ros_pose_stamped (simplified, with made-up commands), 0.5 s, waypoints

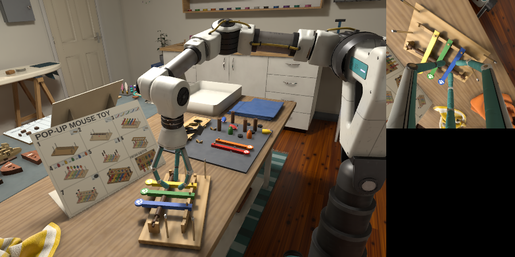R 532 106 130, 7 -4 -100, -10 99 -5, 32, tips 0 -23 200, 20 11 200, -20 12 200. Base. Camera 313 690 612, 23 -87 -44, -97 -23 -4
pose: {position: {x: 0.5325, y: 0.1056, z: 0.1300}, orientation: {x: -0.049, y: 0.998, z: -0.023, w: 0.033}}
gripper: {position: 0.0324}
thumb: {thumb_x: 0.0000, thumb_y: -0.0225, thumb_z: 0.1996}
index: {index_x: 0.0196, index_y: 0.0111, index_z: 0.1999}
middle: {middle_x: -0.0197, middle_y: 0.0115, middle_z: 0.1999}
base: {forward: 0.0000, left: 0.0000, turn_left: 0.000}

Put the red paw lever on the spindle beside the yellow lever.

pose: {position: {x: 0.4937, y: -0.0879, z: 0.1307}, orientation: {x: 0.032, y: 0.999, z: -0.011, w: 0.018}}
gripper: {position: 0.0328}
thumb: {thumb_x: 0.0000, thumb_y: -0.0223, thumb_z: 0.1992}
index: {index_x: 0.0191, index_y: 0.0111, index_z: 0.1996}
middle: {middle_x: -0.0194, middle_y: 0.0111, middle_z: 0.1996}
base: {forward: -0.0001, left: -0.0001, turn_left: 0.000}
